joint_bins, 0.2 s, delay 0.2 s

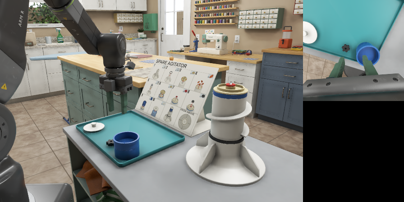R joints 17 37 93 0 50 12, 483 -199 154, 0 0 -100, -49 -87 0, 46. Torso joints 453. Base. Camera -296 -319 437, 95 0 -31, -1 -100 -2

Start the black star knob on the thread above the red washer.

125 142 130 130 111 124 106 128 128 128 128
